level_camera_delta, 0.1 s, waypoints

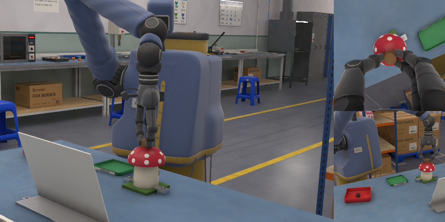R -49 350 1470, 1 100 0, -26 0 97, 22, tips 0 -23 176, 15 22 177, -15 22 178. Camera 1309, 1 17 99, 100 -3 0

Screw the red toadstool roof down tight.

R497499501501596501486t500520492i500486495m500488496
